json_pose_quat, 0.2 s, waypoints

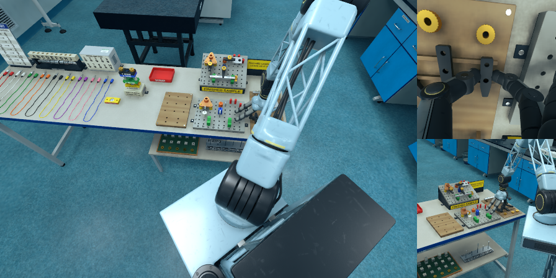R 408 -450 24, 1 2 -100, 61 79 2, 15, tips 0 -21 176, 30 118 162, 0 17 178, -30 120 162. Camera -3 165 876, 44 -29 -85, -55 -83 0
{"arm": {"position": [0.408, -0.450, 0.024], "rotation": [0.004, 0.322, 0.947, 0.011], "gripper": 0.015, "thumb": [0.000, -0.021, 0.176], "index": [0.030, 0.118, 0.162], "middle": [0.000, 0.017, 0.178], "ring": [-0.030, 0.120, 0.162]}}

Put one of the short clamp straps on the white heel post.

{"arm": {"position": [0.408, -0.450, 0.029], "gripper": 0.000, "thumb": [0.000, -0.002, 0.168], "index": [0.030, 0.113, 0.167], "middle": [0.000, -0.011, 0.164], "ring": [-0.030, 0.112, 0.167]}}
